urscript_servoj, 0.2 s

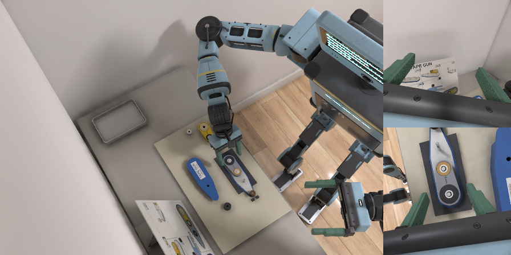R joints 90 66 -86 122 -97 55 -26, 416 -220 63, 10 43 -90, 98 -21 1, 68. L joints 79 32 -18 129 -125 68 15, 515 118 480, 72 -69 -7, -69 -71 -11, 110. Torso joints 424. Base. Camera 911 126 1444, -31 -34 -89, -73 69 -2
servoj([1.5762, 1.1601, -1.4969, 2.1241, -1.6941, 0.9645, -0.4534]) # right
rq_move(98) # right
servoj([1.3874, 0.5566, -0.3131, 2.2591, -2.1747, 1.1851, 0.2550]) # left
rq_move(0) # left
set_torso([0.424])
set_base([0.000, 0.000, 0.0000])

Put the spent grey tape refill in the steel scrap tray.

servoj([1.5542, 1.1455, -1.5039, 2.0991, -1.7062, 0.9467, -0.4743]) # right
rq_move(121) # right
servoj([1.3878, 0.5564, -0.3135, 2.2583, -2.1750, 1.1848, 0.2548]) # left
